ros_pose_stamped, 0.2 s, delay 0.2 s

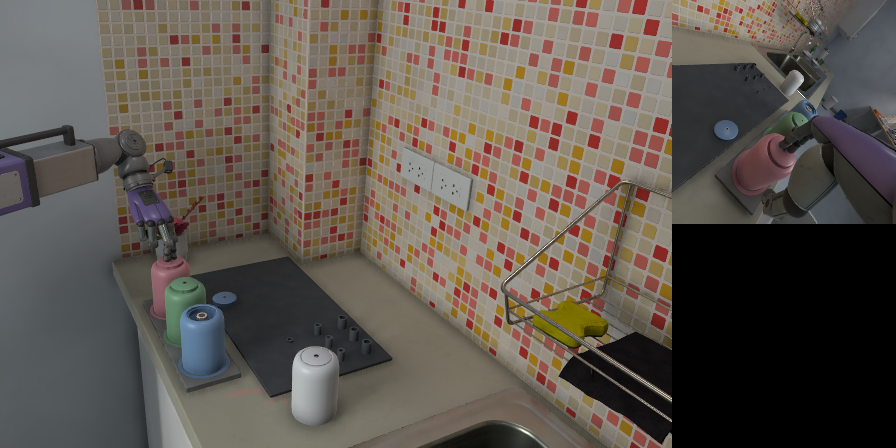R 636 -44 145, 0 -2 -100, -16 -99 2, 60, tips 15 10 122, 24 84 123, 6 87 122, -9 32 78, -18 32 70. Base. Camera -36 -1105 746, 70 59 -40, 66 -75 5
pose: {position: {x: 0.6363, y: -0.0444, z: 0.1445}, orientation: {x: 0.997, y: -0.082, z: 0.001, w: 0.010}}
gripper: {position: 0.0605}
thumb: {thumb_x: 0.0151, thumb_y: 0.0103, thumb_z: 0.1216}
index: {index_x: 0.0241, index_y: 0.0843, index_z: 0.1228}
middle: {middle_x: 0.0063, middle_y: 0.0871, middle_z: 0.1221}
ring: {ring_x: -0.0090, ring_y: 0.0316, ring_z: 0.0785}
little: {little_x: -0.0184, little_y: 0.0321, little_z: 0.0701}
base: {forward: 0.0000, left: 0.0000, turn_left: 0.000}

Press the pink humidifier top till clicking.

pose: {position: {x: 0.6353, y: -0.0431, z: 0.1300}, orientation: {x: 0.997, y: -0.081, z: 0.002, w: 0.001}}
gripper: {position: 0.0597}
index: {index_x: 0.0231, index_y: 0.0853, index_z: 0.1228}
middle: {middle_x: 0.0066, middle_y: 0.0831, middle_z: 0.1234}
ring: {ring_x: -0.0092, ring_y: 0.0315, ring_z: 0.0780}
little: {little_x: -0.0180, little_y: 0.0323, little_z: 0.0705}
base: {forward: -0.0002, left: 0.0000, turn_left: 0.000}
